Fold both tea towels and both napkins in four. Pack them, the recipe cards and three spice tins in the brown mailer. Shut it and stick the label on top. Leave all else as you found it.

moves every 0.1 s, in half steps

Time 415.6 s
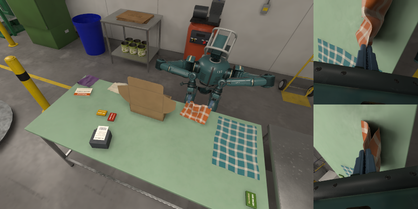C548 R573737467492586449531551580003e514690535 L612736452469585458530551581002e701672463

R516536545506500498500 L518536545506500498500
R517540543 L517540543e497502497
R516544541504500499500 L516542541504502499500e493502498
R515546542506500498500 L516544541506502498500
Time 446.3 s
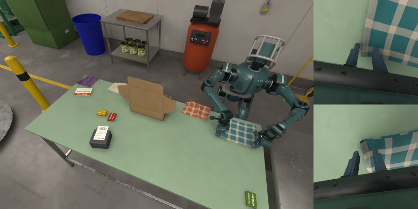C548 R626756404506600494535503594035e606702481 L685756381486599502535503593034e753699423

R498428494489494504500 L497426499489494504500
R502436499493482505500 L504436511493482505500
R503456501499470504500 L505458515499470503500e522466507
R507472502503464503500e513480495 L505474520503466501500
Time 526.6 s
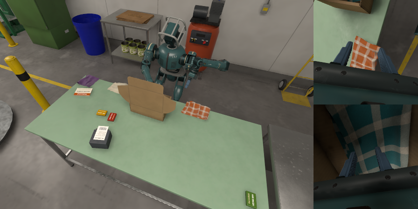C548 R496757477500600500535500594044e481704550 L569716493469589468532542585060e652691537

R500512500
R500512500
R500512500
R500512500
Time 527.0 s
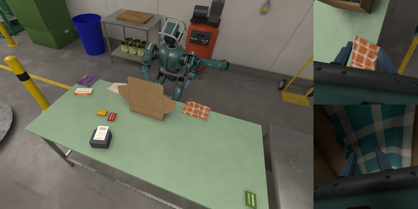C548 R496760477500600500535500594044e480705550 L569716493469589468532542585060e652691537

R500512500
R500510500
R500508500
hold
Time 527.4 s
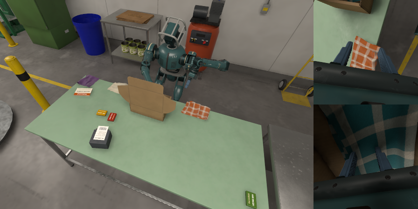C548 R496762477500600500535500594044e480706550 L569716493469589468532542585060e652691537

R500500500
hold
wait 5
R499500496499500496500
R497500491497500492500
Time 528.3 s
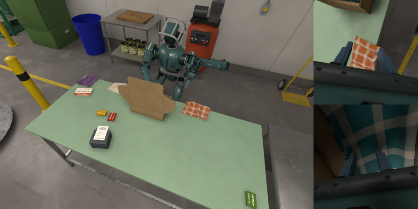C548 R496762476502600499535500594044e480706550 L569716493469589468532542585060e652691537

R494502489494500489500
R497502491494500489500
R495500491494500489500
R496502489494500489500
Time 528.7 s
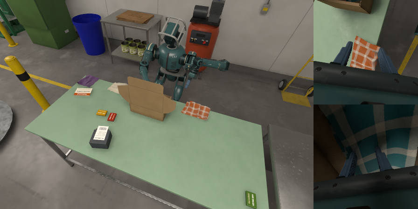C548 R495762474509599495535501593044e477707551 L569716493469589468532542585060e652691537

R496502489494500489500
R496502489496500489500
R496502489494500489500
R496502489494500489500
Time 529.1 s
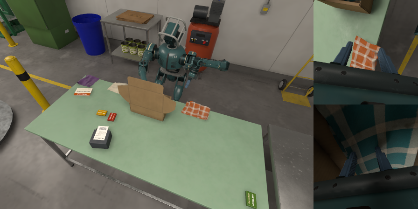C548 R494762472517598492536502593044e475708551 L569716493469589468532542585060e652691537

R496502489494500489500
R496502489494500489500
R496502489495500493500
R496502489497500497500
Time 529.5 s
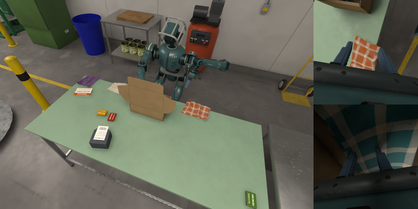C548 R493761470523597489536502593044e473709551 L569716493469589468532542585060e652691537

R498502488
R496502489498500501500
R497502492
hold
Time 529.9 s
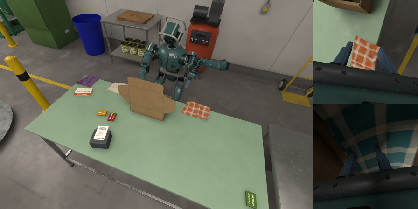C548 R493761469523597488536503593044e479709550 L569716493469589468532542585060e652691537

hold
hold
hold
R501482502
R501458508
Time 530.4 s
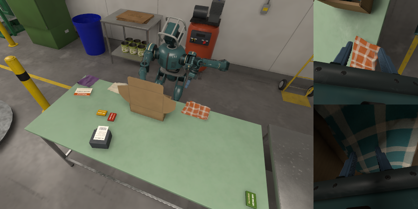C548 R493759469523597488536503593044e478708550 L569716493469589468532542585060e652691537

R499430515499500503500 L496500501
R497414522498500505500 L493500505
R497402527494500508500 L481502511
R497400533493500511500 L465504516
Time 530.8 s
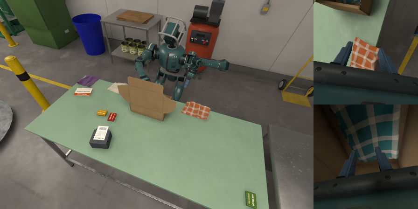C548 R492741473518597485536508593044e467699554 L566716494469589468532542585060e651691536

R496410537494500513500 L452506521
R496428542494500513526 L449506524500500500510
R494452544491502512500 L447506525498500501500
R493472551487502511500 L447506523496500501500
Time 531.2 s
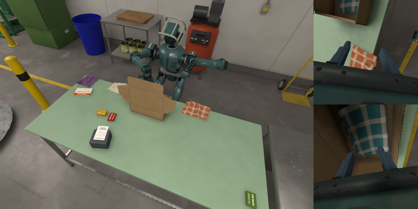C548 R491727482509597478536517592059e457688560 L555717499469589467532543585070e645686532

R493484560482502510500 L443506524494500502500e467470484
R493486570481500511500 L441506525495500504500
R492486579481500511500 L437506526493500505500
R492490586482500510500 L435508527492502503500
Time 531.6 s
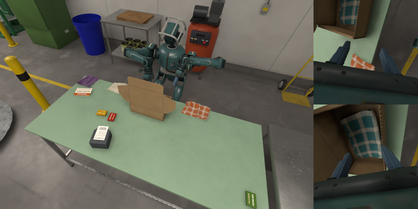C548 R489724496501593464534534588070e442684571 L543718504467587463531547583070e636680528

R491492594483500512500 L432508528494502502500
R489494601483502512500 L430508529494500502500e435464483
R488496600483502512500 L432508528495500504500e434466487
R488498593486500509500 L435506527495500504500
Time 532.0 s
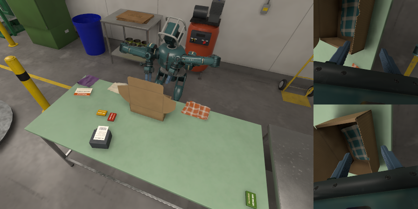C548 R487722516494587451532548582070e431680585 L528720510466585459531551580070e623674524

R493498577490500508500 L448506520496500501500
R495500557493500505500 L462504513496500501500
R498500530497500503500 L481502507
hold
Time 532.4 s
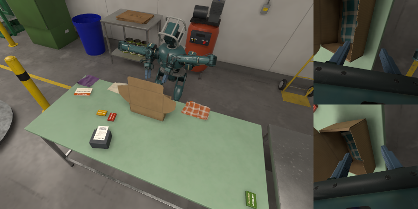C548 R486721526491584447531553579070e426680593 L521721512465584457530553579070e614671522

L500500500
hold
hold
B500502500
B500505500
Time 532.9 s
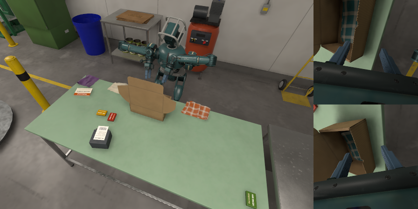C548 R486722526491585447530553579070e426680593 L522721512465584458530553579070e615671522

B499508500
L500500500 B499511500
B499515500
R500500500 B499518501
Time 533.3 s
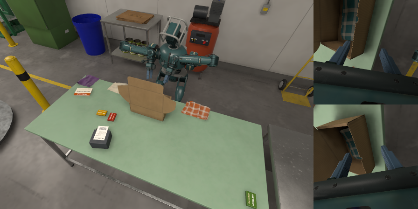C548 R490722525491585447530553579070e430680592 L526721511465584458530553579070e619671521

Re501494504 B498521501
B498524501
B498527500
B498529500
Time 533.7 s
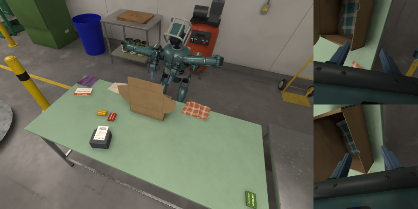C548 R500721522491585447530553579070e440679589 L535721508465584457530553579070e628671518

B497532501
B497534501
B497536501
B497537500
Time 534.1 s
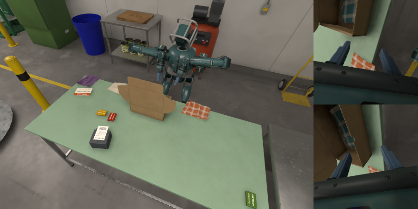C548 R513721517491585447530553580070e453679585 L549721504465584457530553580070e642671514

B497538501
B497540501
B497541501
B496541501
